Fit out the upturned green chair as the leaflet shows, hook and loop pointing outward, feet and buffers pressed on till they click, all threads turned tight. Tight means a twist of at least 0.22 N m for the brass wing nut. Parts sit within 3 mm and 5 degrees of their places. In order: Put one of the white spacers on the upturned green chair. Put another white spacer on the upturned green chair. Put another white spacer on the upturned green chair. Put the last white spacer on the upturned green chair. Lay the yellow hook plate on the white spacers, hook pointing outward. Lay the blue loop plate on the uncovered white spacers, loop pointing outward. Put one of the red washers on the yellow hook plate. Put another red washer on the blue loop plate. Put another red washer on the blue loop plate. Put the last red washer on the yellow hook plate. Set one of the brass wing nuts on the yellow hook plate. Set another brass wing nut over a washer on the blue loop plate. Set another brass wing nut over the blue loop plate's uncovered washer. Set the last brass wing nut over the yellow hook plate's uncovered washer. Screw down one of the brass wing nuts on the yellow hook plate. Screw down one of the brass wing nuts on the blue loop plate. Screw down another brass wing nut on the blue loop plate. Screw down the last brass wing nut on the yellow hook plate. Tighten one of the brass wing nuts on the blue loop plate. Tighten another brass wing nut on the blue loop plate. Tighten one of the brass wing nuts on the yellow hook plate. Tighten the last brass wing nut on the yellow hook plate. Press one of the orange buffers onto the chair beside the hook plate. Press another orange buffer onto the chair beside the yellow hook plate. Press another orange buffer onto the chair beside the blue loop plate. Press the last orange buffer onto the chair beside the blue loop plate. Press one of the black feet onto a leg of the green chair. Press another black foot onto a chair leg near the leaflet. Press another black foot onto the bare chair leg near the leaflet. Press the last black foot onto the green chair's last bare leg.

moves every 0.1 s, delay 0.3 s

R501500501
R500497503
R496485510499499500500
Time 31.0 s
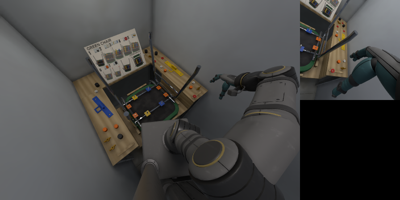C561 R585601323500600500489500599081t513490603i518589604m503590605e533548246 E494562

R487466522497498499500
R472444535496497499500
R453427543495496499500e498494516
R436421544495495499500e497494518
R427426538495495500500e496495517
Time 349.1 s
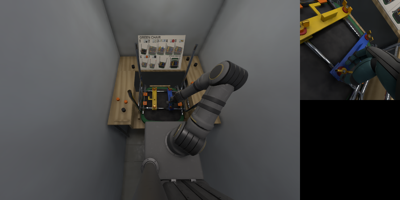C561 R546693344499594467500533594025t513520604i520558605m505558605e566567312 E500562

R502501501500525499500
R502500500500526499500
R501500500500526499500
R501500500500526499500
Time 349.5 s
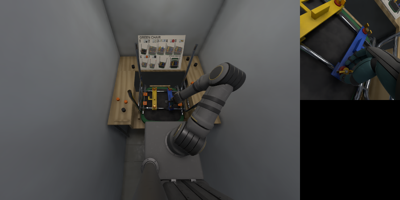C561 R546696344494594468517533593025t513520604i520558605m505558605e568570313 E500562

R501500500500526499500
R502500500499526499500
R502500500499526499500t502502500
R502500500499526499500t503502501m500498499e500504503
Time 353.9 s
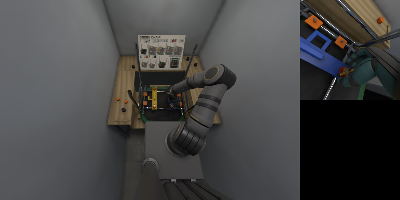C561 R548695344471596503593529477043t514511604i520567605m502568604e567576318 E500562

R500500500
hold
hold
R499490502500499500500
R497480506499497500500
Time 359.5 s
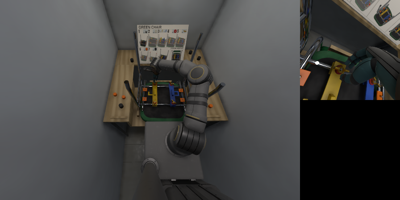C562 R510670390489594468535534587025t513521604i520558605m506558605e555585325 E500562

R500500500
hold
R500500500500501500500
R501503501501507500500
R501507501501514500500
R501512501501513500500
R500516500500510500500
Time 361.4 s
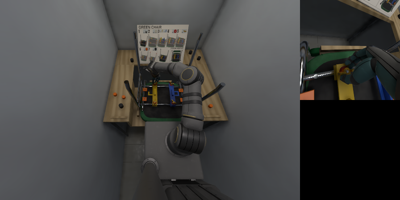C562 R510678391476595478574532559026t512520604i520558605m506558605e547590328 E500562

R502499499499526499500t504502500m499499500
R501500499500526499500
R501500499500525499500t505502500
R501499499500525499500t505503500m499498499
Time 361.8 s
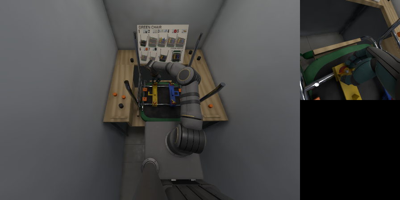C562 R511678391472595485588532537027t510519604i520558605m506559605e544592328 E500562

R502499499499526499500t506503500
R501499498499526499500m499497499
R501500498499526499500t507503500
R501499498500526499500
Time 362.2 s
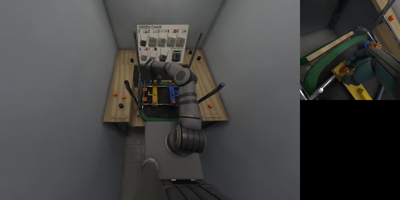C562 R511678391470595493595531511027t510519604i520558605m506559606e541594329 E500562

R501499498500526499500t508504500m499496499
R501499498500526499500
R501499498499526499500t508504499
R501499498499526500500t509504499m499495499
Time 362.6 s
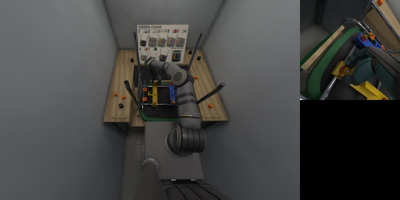C562 R511678390470595501594530485027t510519605i520558605m506560605e539596330 E500562

R501500498499526500500t510505499m498495499
R500499498500526500500m498494499
R500499498499526499500t511506499
R500499498499525499500t512506499
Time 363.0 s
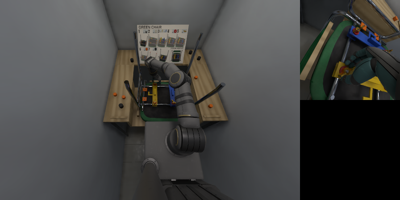C562 R511678390473596509587528460027t510519605i520558605m506560606e537599330 E500562

R500499499499519500500t513506499m497493498
Rt514507499
Rt515507499m497492498
Rt516507498m497492497
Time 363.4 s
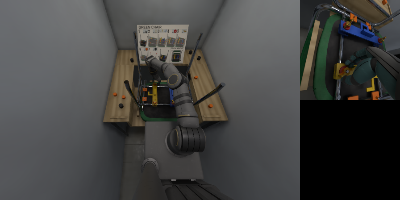C562 R512678390477596515573527438028t509519604i520558605m507560606e535602330 E500562

Rt517508498
Rt518508498m497491497
R500499499500501501500t519505498i500503500m496494497
R500499500500495501500t520499499i500509500m496501498
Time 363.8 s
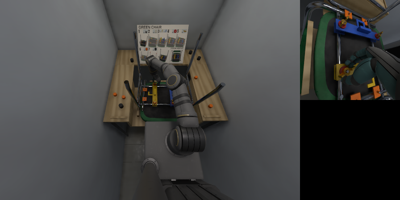C562 R512678390479596517568527432028t508519604i520558605m507560606e534603330 E500562

R500499500500489501500t520498499m495502498
R500499501500484501500t519497499m495503499
R501498501500483501500t519496499m496503500
R501497500500486501500t516496499m497504500
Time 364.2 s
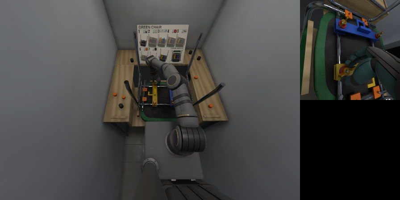C562 R512678390478596517569527433030t510518604i520561605m506561605e534603330 E500562

R501497499500490501500t506498499
Rt492497501m500503500
R501498500t488498502m500502501
Rt488499501m503501501
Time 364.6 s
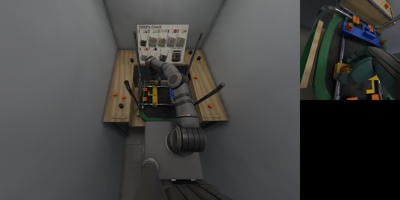C562 R511677388475596513580528447039t528514603i520567605m502564604e535600328 E500562

Rt491500500
Rm503500501
Rt497500500m502500500
R500498500m501500500
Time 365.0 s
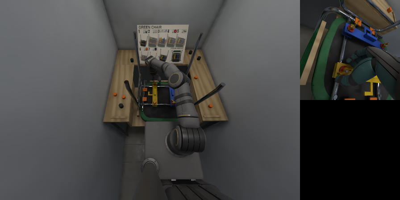C562 R511677390474596512582528450044t518511605i520567605m502567605e536600330 E500562

R501491501
R501483501500499500500
R501475500499496500500
R500471497499492499500
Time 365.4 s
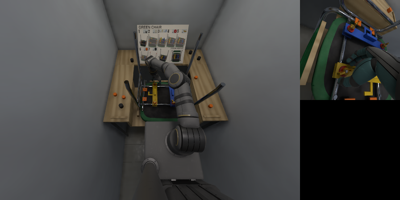C562 R511677390474596512582528450043t513511605i520567605m505567605e536600330 E500562

R498476494499489499500
R496483492500488500500
R496490492500489501500
R497494495500491501500
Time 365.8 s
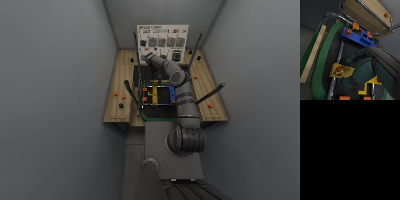C562 R511670390474596510584528454043t513511605i520567605m505567605e537596330 E500562

R499497497500494501500
R500498499
hold
hold
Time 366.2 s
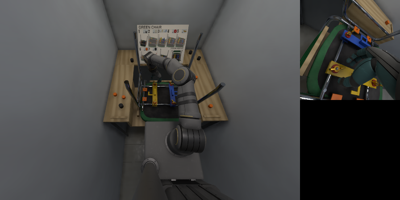C562 R510667388473596507589528464043t513511605i520567605m505567605e539591328 E500562

hold
B496500500
B483500500
B468500500
B458500501
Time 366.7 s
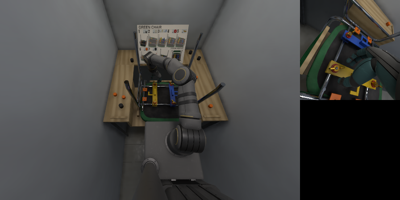C562 R510666388472596506590528466043t513511605i520567605m505567605e539590328 E500562

B458500501
B467500500
B483500500
hold
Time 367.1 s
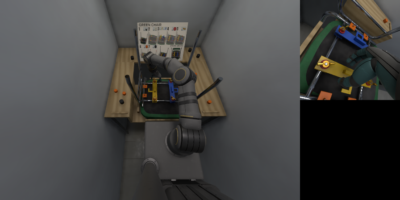C562 R508667384472596506590528467043t513511605i520567605m505567605e538591326 E500562

hold
hold
hold
hold
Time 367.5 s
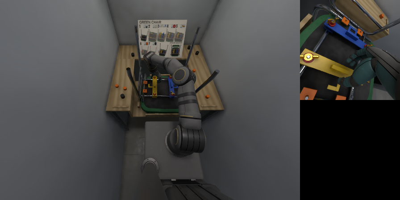C562 R506671388472596506590528466043t513511605i520567605m505567605e535595328 E500562

R500500501500496500500
R500500500501491500500
R500500500501484500500
R500500500502480500500t500503500i500497500m500497500
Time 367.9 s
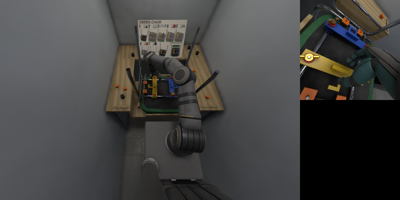C562 R506671387472596506590528466043t513511605i520567605m505567605e535595327 E500562

R500501499503477499500t500505500i500495500m500495500
R500501499505475499500i500495500
R501501497506474499500t500505500i500495500m500495500
R501501496506474499500t500504500i500495500m500495500
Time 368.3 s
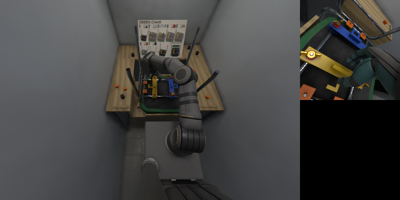C562 R506671386471596504593529478043t513512605i520567605m505567605e536593327 E500562

R501502494506474498500t500504500
R501503493506474498500m500499500
R502503491507474498500t500508498i499496499m500497499
R503504489507474499500t500501500i500499500m500499500
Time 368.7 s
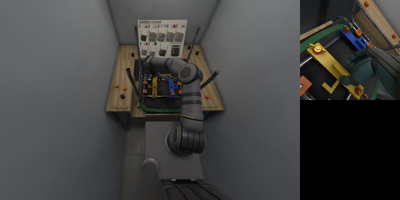C562 R506671386472596501596528507031t513517605i520560605m505561605e540588325 E500562

R505505487507475499500
R505506485506475499500
R506507482506475499500i500501500
R507507481506474500500
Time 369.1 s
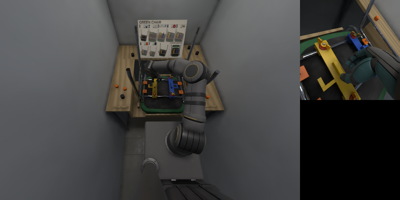C562 R506672383474597501590524535022t513523604i520557605m505558605e543582322 E500562

R508508479506474500500
R509509478505474500500
R509509476505474500500
R509509475504474500500e516489485
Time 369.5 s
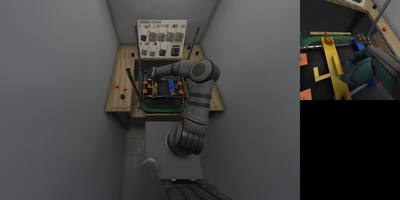C562 R508674378475597501577520560025t513520605i520558605m505558605e548577318 E500562

R508508475504474500500
R508508475503474500500
R507507477503474500500
R506506478503474499500
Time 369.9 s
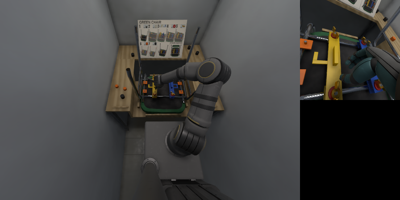C562 R511677371475597499557515581025t513520605i520558605m505558605e552572313 E500562

R504504480502473498500
R503503482502473497500
R501501486501473497500
R499499489500474496500
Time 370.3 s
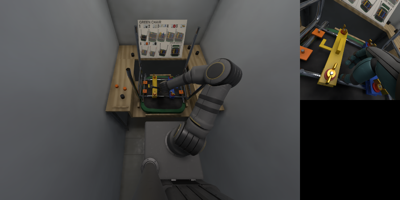C562 R513679363476597496532512594025t513520605i520558605m505558605e557569309 E500562

R497497492499474495500
R494495494499474494500
R493494497498475493500
R491493500497475493500
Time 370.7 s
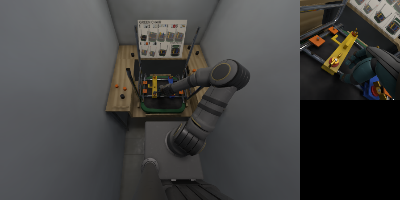C562 R514679358481598492504509599025t513520605i520558605m505558605e559568306 E500562

R490492502497475493500
R488490505496475493500
R488490506496476493500
R487489508495476493500
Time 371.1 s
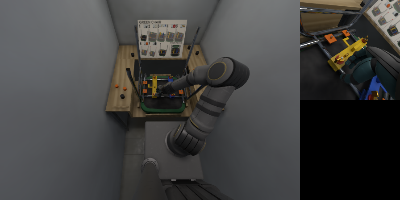C562 R512678356492599486477512597025t513520605i520558605m505558605e553564304 E500562

R487489508495476493500
R486490509495476493500
R487493509494477493500
R489496508494478493500
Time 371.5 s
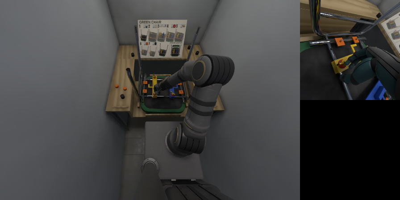C562 R509675357503598481453519586025t513520605i520558605m505558605e538560303 E500562

R492499507495481495500
R494502505497485497500e490506507
hold
hold
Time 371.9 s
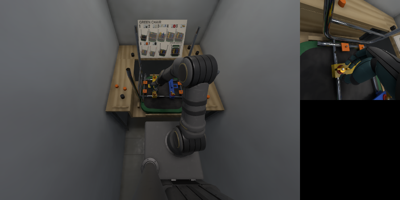C562 R505672359516596477434527570025t513520605i520558605m505558605e529561304 E500562

R499501501500498500500
hold
hold
hold
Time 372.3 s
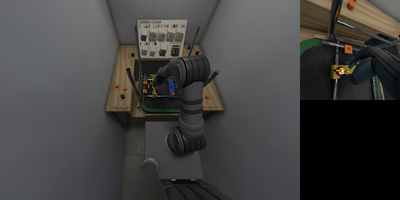C562 R504673360521595477427531561025t513520605i520558605m505558605e526562306 E500562

R500505500
R500510500
R500515500
R500517501500501500500
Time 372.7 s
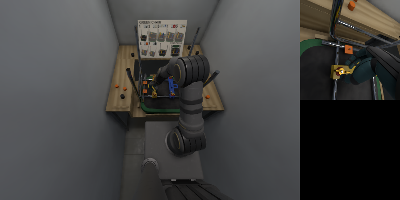C562 R504673361522595478426531560025t513520605i520558605m505558605e526563306 E500562

R500517501500504500500
R500514501500509499500
R500510501500515499500
R500506501500520499500
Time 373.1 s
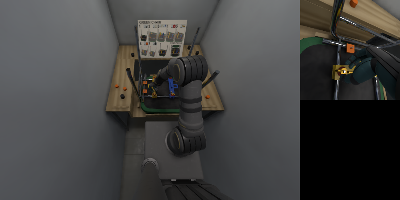C562 R504677360522595478426531560025t513520605i520558605m505558605e526564308 E500562

R501503502500524499500
R501501502500526499500
R501500502500526499500
R500500502500526499500
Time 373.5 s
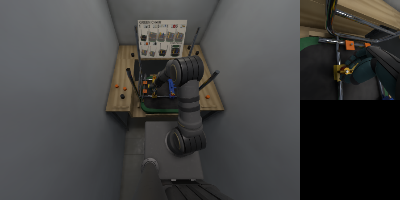C562 R504681360519595474437532571025t513520605i520558605m505558605e525566310 E500562

R500500502500526499500t500501500
R501500502500527499500
R501500502500527499500
R501500502500527499500
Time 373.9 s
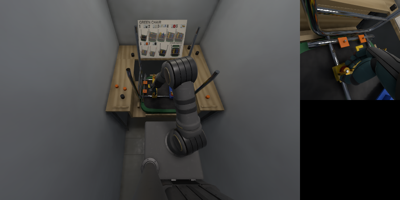C562 R504681361511595470460532586026t512519605i520558605m506558605e519565308 E500562

R501500502500526499500t503502499
R501500502500526499500t503503499
R501500501500527499500t504503499
R502500501499527498500
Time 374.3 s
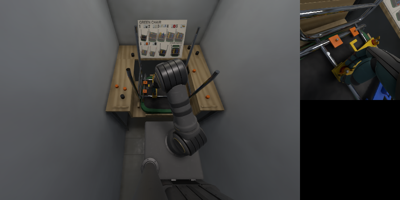C562 R504681361503594467487533594027t510519605i520558605m506559605e512566305 E500562

R502500501499527498500t505503500m499499500
R502500502500527498500t505503500
R502500502500527499500
R502500501500527499500t506504500m499498500
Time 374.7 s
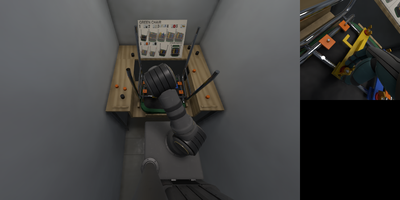C562 R504681361495594467514533593026t511520604i520558605m506559605e503568301 E500562

R501500501500527499500
R501500501500527499500m499497499
R502500501499527498500t507504500
R502500501499527498500e478520490
